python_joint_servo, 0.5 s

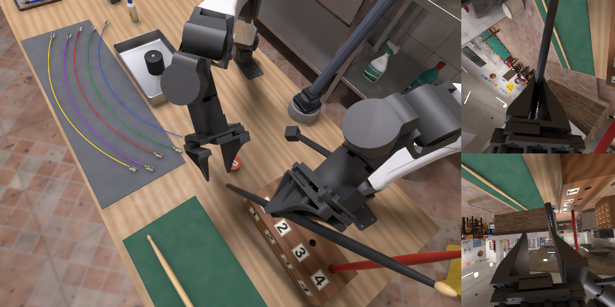R joints 45 36 51 47 60 -33, 405 141 1002, 7 79 -60, -100 3 -9, 45. L joints 10 -31 112 44 109 58, 366 266 1065, 82 19 -55, -54 60 -60, 13. Camera 509 314 1471, -28 -37 -88, -87 48 8
right.servo_j([0.789, 0.624, 0.896, 0.826, 1.040, -0.571])
right.gripper.move(0.045)
left.servo_j([0.174, -0.535, 1.960, 0.762, 1.902, 1.020])
left.gripper.move(0.013)

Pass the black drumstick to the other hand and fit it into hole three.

right.servo_j([0.809, 0.598, 0.883, 0.877, 1.101, -0.549])
right.gripper.move(0.044)
left.servo_j([0.345, -0.623, 1.878, 0.975, 2.229, 0.851])
left.gripper.move(0.008)
